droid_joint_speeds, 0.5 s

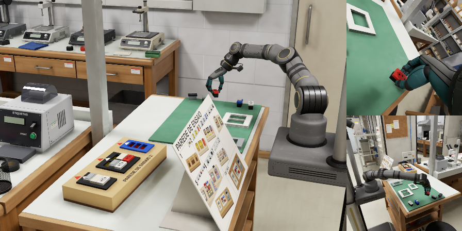R joints 71 68 55 48 -15 65 -71, 505 -356 79, 0 -1 -100, 89 47 0, 19, tips 13 23 105, 18 54 105, 4 55 105. Torso joints 587. Base. Camera 20 1656 793, 30 -88 -38, -95 -32 0

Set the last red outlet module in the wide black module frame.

[0.00, -0.01, 0.00, 0.01, 0.00, 0.00, 0.00, 0.95, 0.000, 0.000, 0.000, 0.000, 0.000, 0.000, 0.000, 0.000, 0.000, 0.000, 0.000, 0.006, 0.000]
